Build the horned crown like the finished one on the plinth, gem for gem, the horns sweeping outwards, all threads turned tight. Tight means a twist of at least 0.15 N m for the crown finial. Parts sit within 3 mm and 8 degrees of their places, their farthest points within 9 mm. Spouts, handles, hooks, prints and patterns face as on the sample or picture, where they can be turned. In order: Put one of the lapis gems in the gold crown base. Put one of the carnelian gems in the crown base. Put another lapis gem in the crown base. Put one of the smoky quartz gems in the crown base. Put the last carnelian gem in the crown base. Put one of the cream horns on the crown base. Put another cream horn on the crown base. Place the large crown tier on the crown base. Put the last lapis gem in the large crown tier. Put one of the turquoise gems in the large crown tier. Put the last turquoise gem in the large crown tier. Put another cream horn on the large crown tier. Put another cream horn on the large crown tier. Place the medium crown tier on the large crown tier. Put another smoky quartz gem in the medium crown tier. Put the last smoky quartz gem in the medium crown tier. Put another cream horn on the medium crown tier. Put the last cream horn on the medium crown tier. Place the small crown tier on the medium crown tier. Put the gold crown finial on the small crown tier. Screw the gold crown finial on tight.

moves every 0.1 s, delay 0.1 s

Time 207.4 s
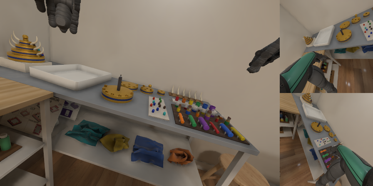C519 R582490314500600500455500589096t515488623i521606624m504606625r487607622l472604602e621501241 L469493300500600501544500410096t515512623i521394624m504394625r487393622l472396602e427487226 E471496

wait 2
R500501500e502499499 L500501500e498498499
Re505497498 Le497495498
R500500500e508495497 L500501500e495491496
R500501500e509493497 Le495489495
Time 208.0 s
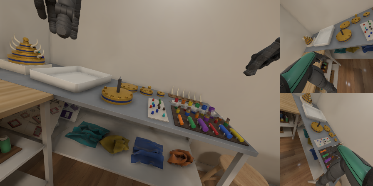C518 R582493315500600500455500589096t515488623i521606624m504606625r487607622l472604602e622504242 L468496301500600500545500411096t515512623i521394624m504394625r487393622l472396602e426489227 E471496

Re510492497 Le494487494
Re511491496 Le495485494
Re511489495 Le495483493
Re511488494 Le495483493
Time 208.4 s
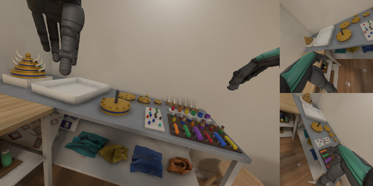C515 R578506322500600500454500589096t515488623i521606624m504606625r487607622l472604602e624512247 L465509307500600501546500411096t515512623i521394624m504394625r487393622l472396602e421494229 E471496

Re510487493 Le496482493
Re509486492 Le496482493
R500500500e509485491 L499500500e497483493
Re508483490 Le498482493
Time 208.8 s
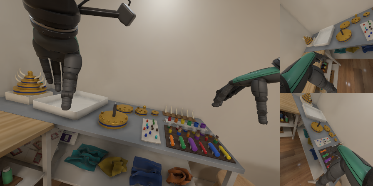C512 R574520329499600500453500588096t515488623i521606624m504606625r487607622l472604602e624520252 L461523313500600500547500411096t515512623i521394624m504394625r487393622l472396602e416501232 E471496

R500499499e507482490 L500499500e499482493
Re506483491 Le499485495
Re505486492 L500499500e499488496
R500500500e503489494 Le499491497
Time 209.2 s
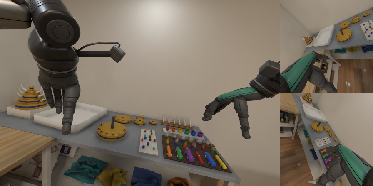C509 R571530334499600500452500588096t515488623i521606624m504606625r487607622l472604602e624525254 L458533317500600500547500412096t515512623i521394624m504394625r487393622l472396602e413506234 E471496

R500499500e502492496 L500499500
hold
hold
hold
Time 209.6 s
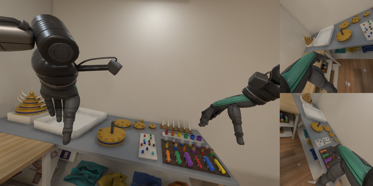C508 R569534336499600500452500588096t515488623i521606624m504606625r487607622l472604602e624526255 L457537319500600500547500412096t515512623i521394624m504394625r487393622l472396602e412507235 E471496

hold
L500498499
hold
hold
B503499499
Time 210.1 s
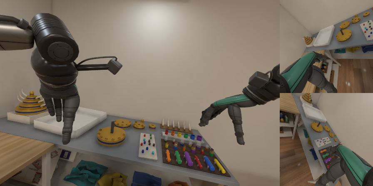C508 R570534336499600500452500588096t515488623i521606624m504606625r487607622l472604602e624526255 L457536319500600500547500412096t515512623i521394624m504394625r487393622l472396602e412507235 E471496

B508498498
B514497496
B520495495
B525493493
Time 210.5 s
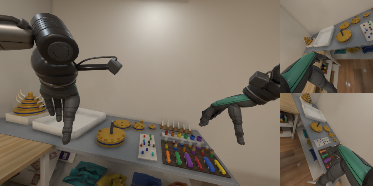C508 R570534336499600500452499588096t515488623i521606624m504606625r487607622l472604602e624526255 L457536319500600501547500412096t515512623i521394624m504394625r487393622l472396602e412507235 E471496

R500500501 B530492492
B534492490
B538491490
B540489489
